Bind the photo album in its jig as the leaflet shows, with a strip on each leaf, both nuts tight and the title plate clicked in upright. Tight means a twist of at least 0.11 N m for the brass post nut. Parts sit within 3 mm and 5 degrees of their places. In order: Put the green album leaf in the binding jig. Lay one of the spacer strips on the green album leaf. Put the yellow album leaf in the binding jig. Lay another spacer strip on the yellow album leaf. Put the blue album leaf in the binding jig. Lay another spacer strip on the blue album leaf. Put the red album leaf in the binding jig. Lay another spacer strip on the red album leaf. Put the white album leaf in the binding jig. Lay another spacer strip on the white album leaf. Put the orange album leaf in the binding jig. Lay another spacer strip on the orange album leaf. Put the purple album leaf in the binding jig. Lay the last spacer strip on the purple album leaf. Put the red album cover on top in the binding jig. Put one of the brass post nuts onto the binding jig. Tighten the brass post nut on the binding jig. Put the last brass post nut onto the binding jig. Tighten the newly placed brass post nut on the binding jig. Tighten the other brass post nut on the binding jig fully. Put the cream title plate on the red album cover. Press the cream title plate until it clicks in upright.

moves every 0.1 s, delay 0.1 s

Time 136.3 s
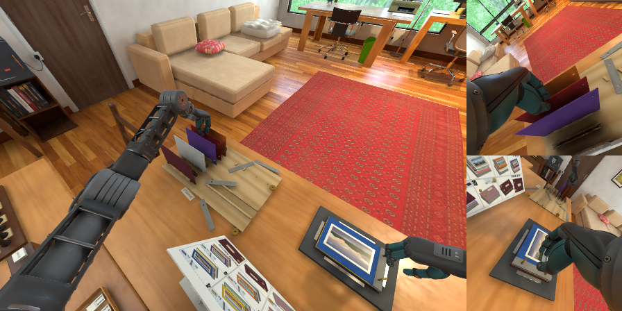C548 R612635273497600496425500567021t515529624i524565625m507565625r490540566e629577173 L470632404498600495436495423001t515462625i524446626m506447625r490460566e428594304

Lt501493497i499502498m500503498r500500499
Lt502486494i498505497m499506496r500500497
Rt500499500m500501500 Lt502483493i498506497m499508496
R499498503501499500500 L500497501t502485494r500500497
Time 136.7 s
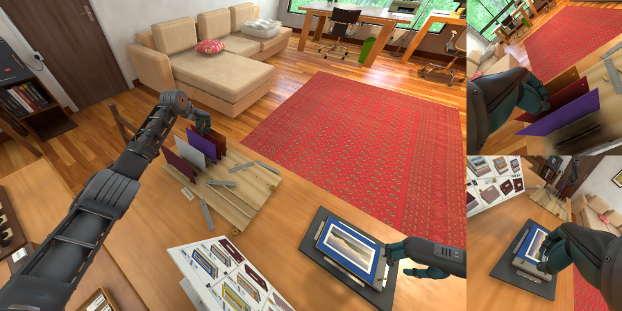C548 R612635273497600496425500567021t515529624i524565625m507565625r490540566e629577173 L470632404498600495436495423000t515460624i523447625m506447625r490460564e428594304

R498495507503496500500 L500493501i499506498r500500497
R497490513506493500500 L500486501m500508496
R497487518508490499500 L500478501t502486495r500500497
R495483522510487499500 L500468502
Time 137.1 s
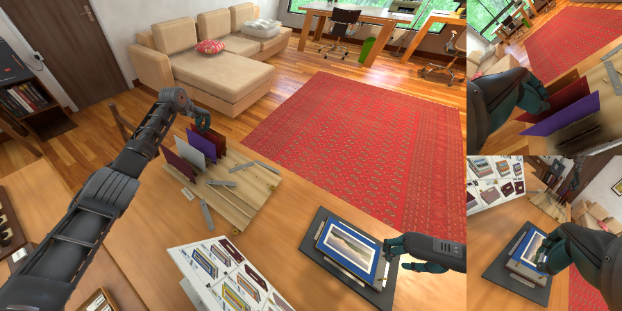C548 R611633277497600502421497561022t515528624i524565625m507566625r490540566e629577175 L470629404498600495436495423000t515460624i523447625m506447625r490460561e428593305

R493481525511485499500 L501460503r500499497
R493480527512485500500 L501453503
R491480526512485500500 L501450502
R489480525513485499500 L504452497500500499500t501486494r500499498
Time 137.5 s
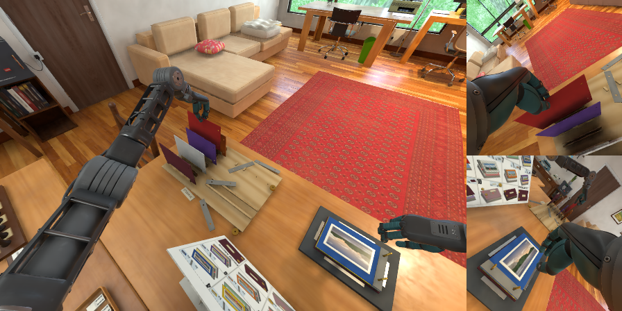C548 R607626286496598517410489542022t515528624i524565625m507566625r490540566e628580181 L469613403498600495436495423000t515460624i524447625m507448625r490459558e429586304

R488480524513485499500 L508456491500500498500e497484501
R486480523512485499500 L513465480499500496500
R485480522512485500500 L519472469499500494500
R483481520512484500500 L524481460499499493500
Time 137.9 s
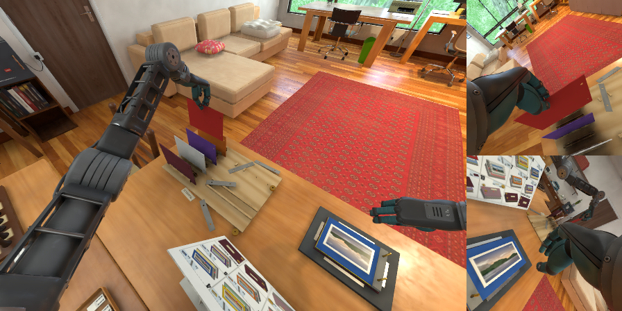C548 R601618297491594534403484518022t515528624i524565625m507566625r490540566e628581190 L473597397502600494436497423000t515460623i524447625m507448625r490458556e428581305

R482481519512484499500 L528484455500499493500
R480480518512485499500 L529489453499500492500
R479481517512485499500 L529491452499500492500
R478481515512485500500 L529495452499500492500
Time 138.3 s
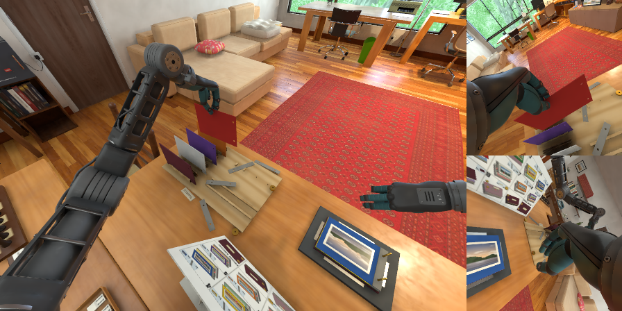C548 R593610305483587547402484493022t515528624i524565625m507566625r490540566e626582200 L484590378513599495437504423000t515460623i524447625m507448625r490458556e421593302

R476482513512485500500 L529497452499500492500
R475483511512485499500 L529500451499500492500
R473484509512485499500 L529502451499499492500
R471485507512485499500 L530506452499499492500
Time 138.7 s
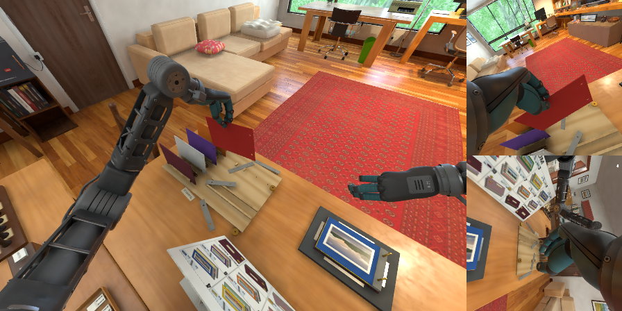C548 R583602311472578556406488469022t515528624i524565625m507566625r490540566e623582207 L496589358523597495438511422000t515460623i524447625m507448625r490458556e419604298

R471486505512484500500 L529508453499500492500t500486495r500499500
R470486502512484500500 L526509457499501493500
R469488500512485500500 L521509464499500494500
R468489498512485499500 L515508475499500495500
